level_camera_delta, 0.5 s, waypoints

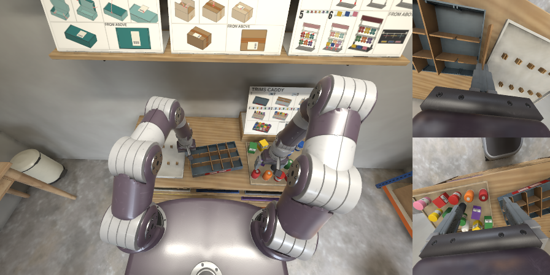R 288 708 318, 0 100 0, -100 0 4, 94. L -107 823 453, -2 100 7, -99 -1 -14, 2. Base. Camera 1755, 0 82 57, 100 0 0

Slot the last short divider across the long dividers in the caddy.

R500500500 L572501491501496499498 B499499500
